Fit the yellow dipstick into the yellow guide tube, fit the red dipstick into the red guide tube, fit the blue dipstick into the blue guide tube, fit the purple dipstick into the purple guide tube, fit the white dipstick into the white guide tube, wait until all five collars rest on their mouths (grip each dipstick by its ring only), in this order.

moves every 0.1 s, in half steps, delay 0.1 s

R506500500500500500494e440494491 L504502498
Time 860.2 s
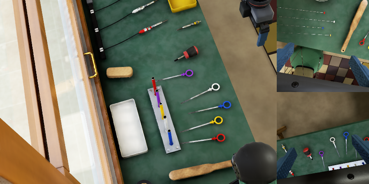C562 R552761431501600498523498403110e661716506 L533754308500600500475500597110e579751204

R502498494502498502500
R497512484502498504478 L504498500
R488536466498498508500
R480558447497500514481e400526495
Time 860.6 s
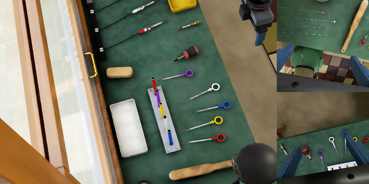C562 R551763428499600499524499403088e660715506 L533754308500600500475500597110e579751204

R475568437497500516500e394526493
R477564437497500516500e393524489
R481554441497498516500e393538491 L504500498
R481554443497500514480e399518485
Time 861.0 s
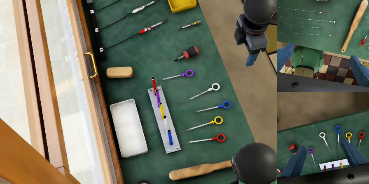C562 R545776416489599497524499403069e650719506 L533754309500600500475500597110e579751204

R479560443497500514500e406468468
R479566439497500514500e409416446
R475566433495498516491e405384426
R473572431495498518500e392402423
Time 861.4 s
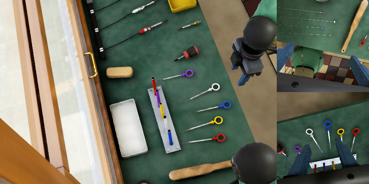C562 R540787405481598495524500403049e639717503 L533754309500600500475500597110e579751204

R469576431495498520500
R467584437495498520500
R466586448493498520500
R472572463495500518500
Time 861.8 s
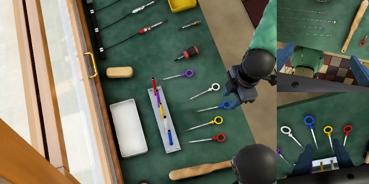C562 R532805389467594491525500403040e625706493 L533754308500600500475500597110e579751204

R481552481497500514500
R492526492498500510500
hold
hold
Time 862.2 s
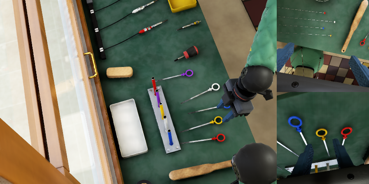C562 R528814385459591489525500403040e615709490 L533754308500600500475500597110e579751204

hold
R500506504
R498514504
R494526502
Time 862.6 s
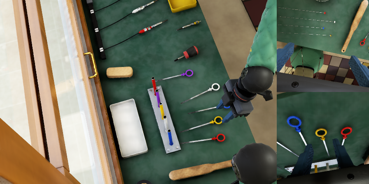C562 R528814385459590489526500403040e614709490 L533754308500600500475500597110e579751204

R490536500
R488540499
R490540498
R496532500
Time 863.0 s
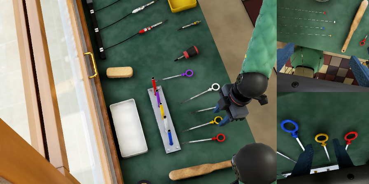C562 R525822384459590489525500403040e609711488 L533754308500600500475500597110e579751204

R500522504500500500460
R502508504
hold
hold
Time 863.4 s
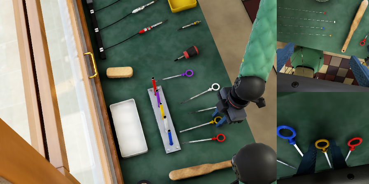C562 R524826384459590489526500403027e606713487 L533754308500600500475500597110e579751204

R502496502
R502486504
R502468504504496500500
R500440504514482501500
R496418502526464501500
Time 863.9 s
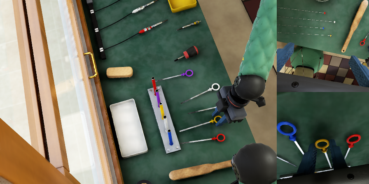C562 R524823384459591489527500404027e607711487 L533754308500600500475500597110e579751204

R490406502540442502500
R484404503550426504500
R476402505556416505500
R472404507554414510500
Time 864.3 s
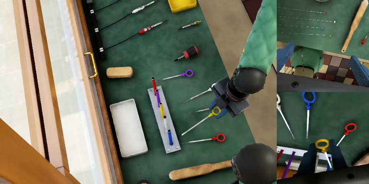C562 R521805384460591497560524423027e612691478 L533754308500600500475500597110e579751204

R466406510551414512500
R462408510551412516500
R456406510551410520500
R450408510551412524500
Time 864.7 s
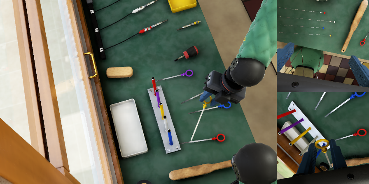C562 R514786386452588503586548483027e619678472 L533754308500600500475500597110e579751204

R449416512549416528500
R443422513551416532500
R438428511554416536500
R434434509556418540500
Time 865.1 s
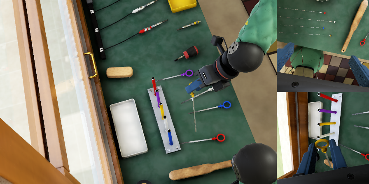C562 R503769388436577498565555552027e626676474 L533754308500600500475500597110e579751204

R434450509558424543500
R436464507562428545500
R444484505560436543500
R456498500556446538500
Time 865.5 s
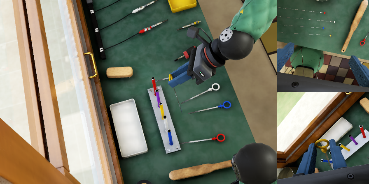C562 R490758389422561488516539591027e628677475 L533754308500600500475500597110e579751204

R470506499543462528500
R484506499527478517500
R496502500512490509500
hold
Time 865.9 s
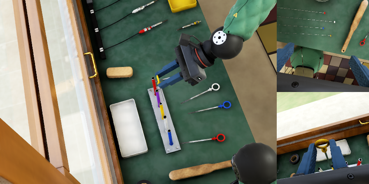C562 R481758389415547479477502597027e624681477 L533754308500600500475500597110e579751204

hold
hold
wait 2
R506498502
hold
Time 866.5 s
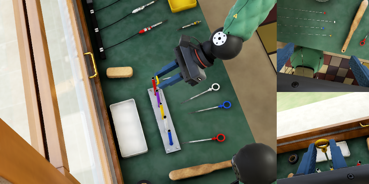C562 R481758389414546478475500597027e624682478 L533754308500600500475500597110e579751204

hold
hold
R502500502
R498504500502500502500
R498508500
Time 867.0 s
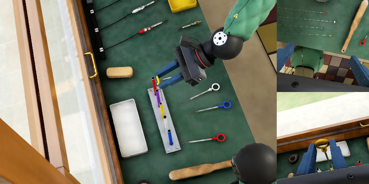C562 R481758389414546478475500597027e624682478 L533754308500600500475500597110e579751204

R498508500
R502508502
R504512502
R504518502
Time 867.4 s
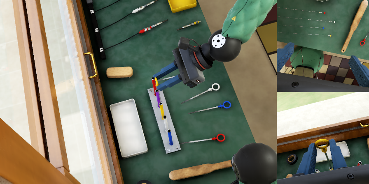C562 R480761389414546478475500597027e622684478 L533754308500600500475500597110e579751204

R502524502
R504534502
R504558504e423540487
R502580506
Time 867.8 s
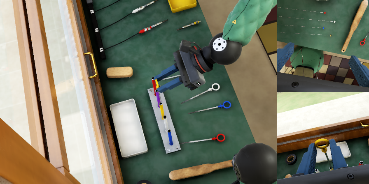C562 R480763388413544478475499597027e620690482 L533754308500600500475500597110e579751204

R498582506
R504562504 L504498500
R506528502
hold
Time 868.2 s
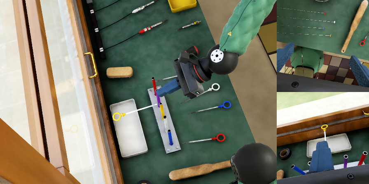C562 R480779389414546478475500597000e613701486 L532754308500600500475500597110e579751204

hold
hold
R504502498500500500500 L504502498
hold
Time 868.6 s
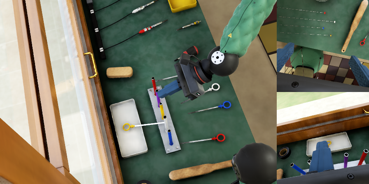C562 R480780389414546478475500597000e613702486 L533754308500600500475500597110e579751204

L504500498
R504496502
hold
hold
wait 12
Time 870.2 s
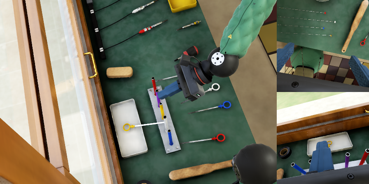C562 R480780388414546478475500597000e612702486 L533754308500600500475500597110e579751204

R496500502502502494540
R486502499501504486500
R472502493505506476500e421404381
R464508492505510468500e411392352
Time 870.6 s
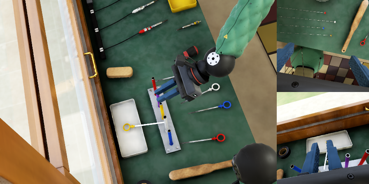C562 R478781387417551480477501597027e611696481 L533754308500600500475500597110e579751203

R460508492504510466500e406388326
R466514494505510468500e410404324
R470512497505510470500e412428330
R474516497505508474500e412464360
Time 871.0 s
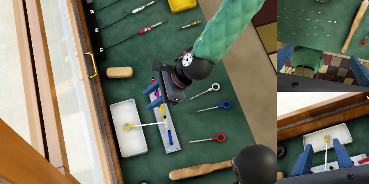C562 R469783386430570487484502599040e603676458 L533754308500600500475500597110e579751204

R472512495505508474500e407504402
R466524494505510470500e392566461
R456544492506512460500e369616488
R448566492506514452500e351636473
